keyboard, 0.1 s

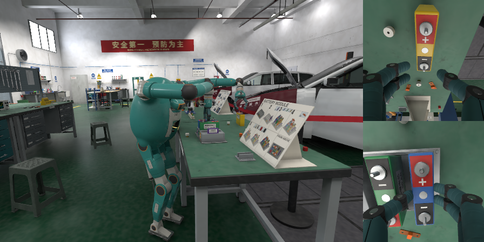R 178 268 1382, -3 100 3, -8 -3 100, 30, tips 0 -24 145, 12 23 146, -12 23 147. L 499 228 1669, -2 92 -38, 100 0 -3, 45, tips 0 32 146, 12 -31 147, -12 -31 147. Base. Camera 378, 0 19 98, 100 3 0

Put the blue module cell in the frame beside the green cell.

R> f1 x15 thumb 0 -7 3 index 0 6 2 middle 0 7 2
